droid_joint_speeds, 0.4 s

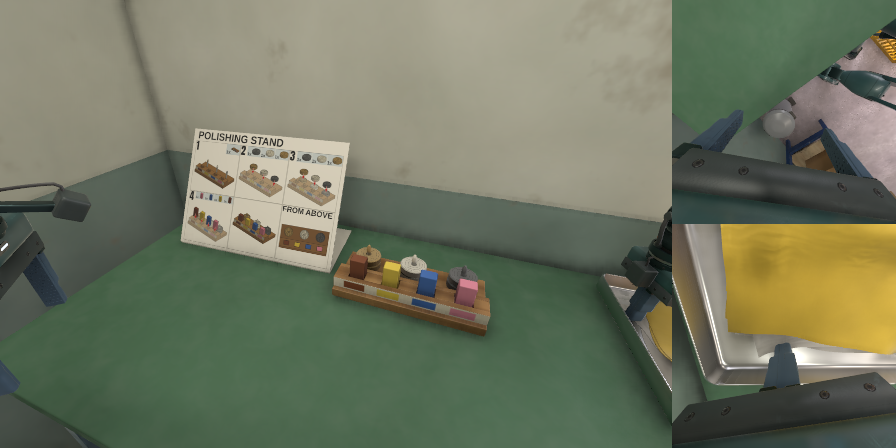R joints 80 64 -89 43 -88 82 82, 472 -622 18, -1 -1 -100, -98 21 1, 0. L joints 133 67 -118 118 -70 93 -29, 371 298 198, -1 0 -100, -97 -23 1, 109. Torso joints 321. Base. Head -6 31. Camera 118 -8 472, 85 -9 -52, -10 -99 0

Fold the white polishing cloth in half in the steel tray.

[0.10, 0.11, 0.02, 0.19, -0.04, 0.09, 0.16, 0.79, 0.00, 0.01, 0.00, 0.01, 0.00, 0.00, 0.00, 0.01, 0.000, 0.000, 0.000, 0.000, 0.00, 0.00]
